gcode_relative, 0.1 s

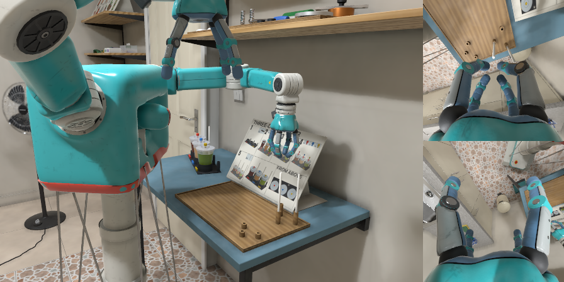R 302 -349 527, 0 0 -100, 54 84 0, 126, tips 0 -73 123, 72 0 123, 0 72 123, -72 0 123. L 499 118 254, -2 0 -100, 49 87 -1, 23, tips 0 18 123, 18 0 123, 0 -18 123, -18 0 123. Base. Camera 374 -874 549, -10 96 -25, 99 10 0

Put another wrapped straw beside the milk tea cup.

T2 G91 G1 X0.3 Y-0.6 Z-0.8 A0.0 B0.0 C0.0 S22.3
